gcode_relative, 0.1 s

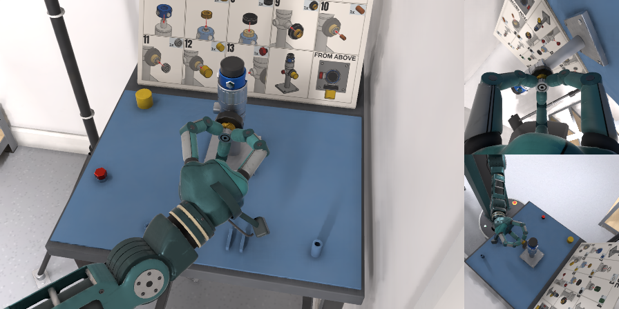R 508 -230 101, 100 5 0, -4 94 -34, 17, tips 0 -16 135, 15 9 136, -15 9 137. Base. Camera 14 -358 613, 65 16 -74, 23 -97 -1

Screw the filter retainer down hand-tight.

G91 G1 X-0.8 Y-0.2 Z-0.1 A-7.5 B-0.4 C0.5 S19.2
M100 (thumb) 0.0 -1.6 -0.4
M100 (index) 0.5 1.3 -0.3
